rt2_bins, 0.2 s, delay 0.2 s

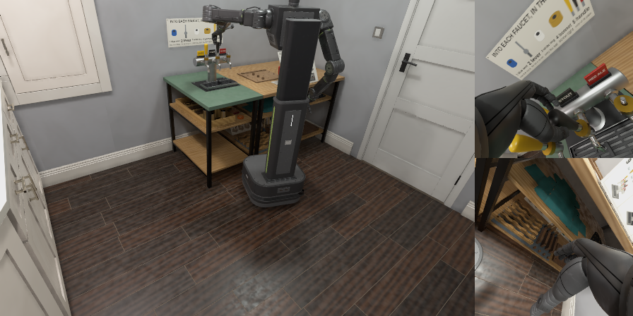R 164 -299 660, -7 -19 -98, 99 13 -10, 81, tips 13 -10 103, 18 89 104, 3 90 105, -11 90 102, -24 88 86. L 568 349 1087, 1 0 -100, -88 -47 -1, 37, tips 13 -14 105, 20 -64 106, 5 -64 106, -9 -33 55, -18 -33 50. Base. Camera -1661 829 1515, 80 -25 -55, -27 -96 5

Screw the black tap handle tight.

0 128 128 128 128 128 128 0 128 128 128 128 128 128 128 128 128 128 128 128 128 128 128 125 127 128 128 128 128 177 128 125 128 128 132 128 128 131 128 128 128 128 128 128 128 128 128 128
